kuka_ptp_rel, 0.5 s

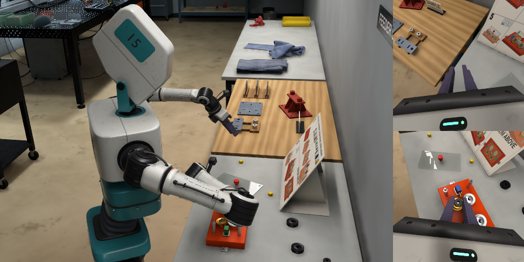R joints 72 37 -103 135 -155 73 78, 391 -36 78, 53 32 -79, 51 -86 0, 24. L joints 69 64 -70 102 -126 70 52, 594 379 160, 56 11 -82, 20 -98 1, 25. Torso joints 404. Base. Camera -121 -1372 1059, 26 87 -43, 95 -31 -3

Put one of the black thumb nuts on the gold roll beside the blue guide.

R: PTP_REL {A1 0.02, A2 -0.03, A3 -0.01, A4 0.01, A5 0.02, A6 0.07, A7 -0.02}
R: GRIP(34.4)
